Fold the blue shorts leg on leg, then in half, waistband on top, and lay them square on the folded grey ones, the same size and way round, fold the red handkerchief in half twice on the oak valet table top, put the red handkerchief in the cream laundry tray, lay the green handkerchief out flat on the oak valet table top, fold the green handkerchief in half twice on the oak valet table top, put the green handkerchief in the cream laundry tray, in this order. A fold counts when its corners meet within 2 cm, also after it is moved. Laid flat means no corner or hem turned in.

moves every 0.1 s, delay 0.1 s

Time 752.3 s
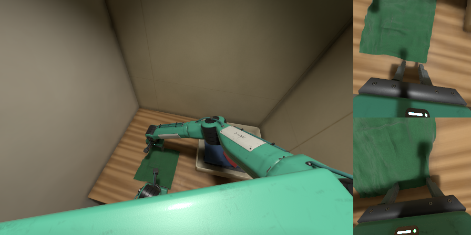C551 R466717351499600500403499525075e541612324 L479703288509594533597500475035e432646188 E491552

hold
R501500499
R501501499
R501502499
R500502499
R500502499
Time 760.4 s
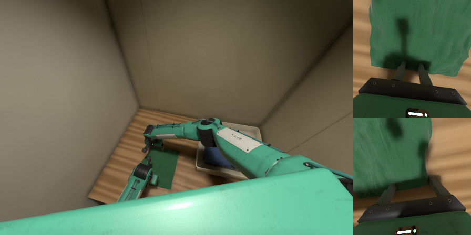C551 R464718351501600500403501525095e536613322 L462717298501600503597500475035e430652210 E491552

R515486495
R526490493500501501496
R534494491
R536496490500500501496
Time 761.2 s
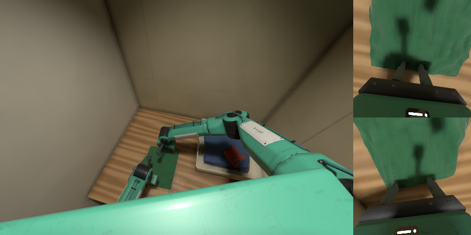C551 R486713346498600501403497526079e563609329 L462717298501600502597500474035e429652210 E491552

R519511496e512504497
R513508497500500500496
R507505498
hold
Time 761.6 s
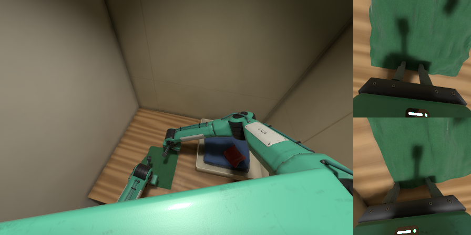C551 R493717345498600500403498526071e570610328 L462717298501600502597500474035e429652210 E491552

hold
R500500499500500500497
R500500499500500500496
R500501499
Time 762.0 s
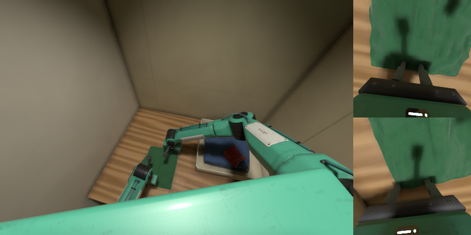C551 R493717345498600500403498526068e570610328 L462717298501600502597500474035e429652210 E491552

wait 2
R500502499 L500501498
hold
R500502499501500500503
R500501499
R500501499500500501500
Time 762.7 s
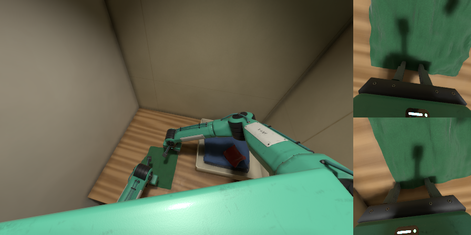C551 R493717345499600501403499526071e569610328 L462717298501600502597500475035e430652210 E491552

R501502499500500501497
hold
hold
hold
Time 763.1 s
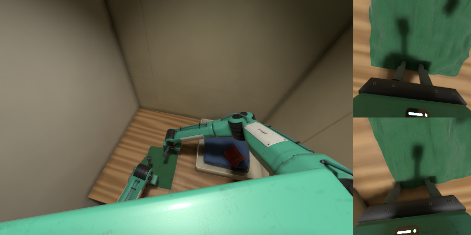C551 R493718345499600500403499526068e569610328 L462717298501600502597500475035e430652210 E491552

hold
hold
R500501499500500501503
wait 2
R501501499501500500497
hold
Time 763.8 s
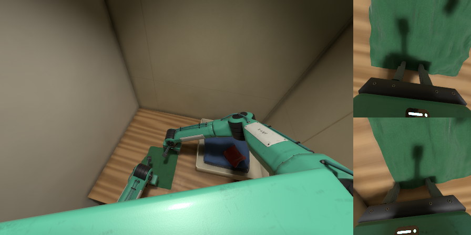C551 R493717345499600500403499525068e569610328 L462717298501600502597500475035e430652210 E491552

hold
R500501499500501501500
hold
hold
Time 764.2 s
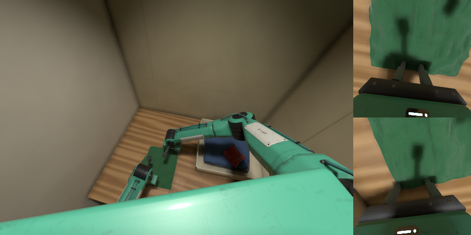C551 R493717345498600501403498526068e570610328 L462717298501600502597500475035e430652210 E491552

R501502499500500500503
hold
R501501499500500499500
R501502499500500500497
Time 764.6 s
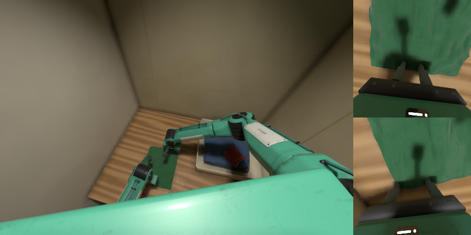C551 R493718345499600500403499526071e569610328 L462717298501600502597500474035e430652210 E491552

hold
hold
R501502499500500500504
R502501499
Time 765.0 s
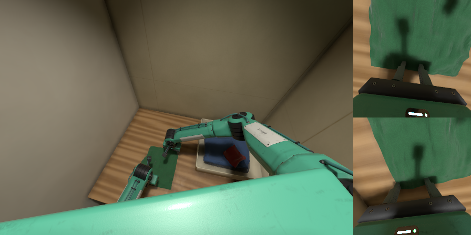C551 R493718345499600500403499526070e569610328 L462717298501600502597500475035e430652210 E491552

R503501498500500500505
R504501498
R504502498501500500504
R504502498
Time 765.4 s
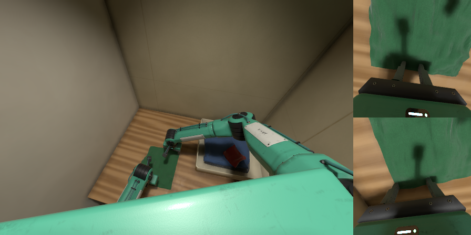C551 R494718345499600500403499526080e570610328 L462717298501600502597500475035e430652210 E491552

R504502498500500500504
R504502499
R504502499500500500505
R504502498
